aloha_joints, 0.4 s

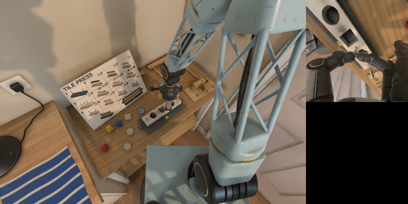R joints -11 23 8 139 -11 19 29, 463 131 898, 1 0 -100, 100 -1 1, 6, tips 0 -17 158, 30 98 176, 0 12 160, -30 94 177. Torso joints 510. Base. Head 1 59. Camera 8 205 1646, 52 1 -85, 2 -100 0
[-0.187, 0.393, 0.145, 2.418, -0.189, 0.334, 0.508, 0.04, 0.000, -0.017, 0.158, 0.030, 0.098, 0.176, 0.000, 0.012, 0.160, -0.030, 0.094, 0.177, 0.510, 0.000, 0.000, 0.000, 0.023, 1.024]

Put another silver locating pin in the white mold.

[-0.201, 0.418, 0.131, 2.421, -0.199, 0.305, 0.518, 0.00, 0.000, -0.013, 0.156, 0.030, 0.098, 0.176, 0.000, 0.005, 0.157, -0.030, 0.095, 0.177, 0.510, 0.000, 0.000, 0.000, 0.023, 1.024]
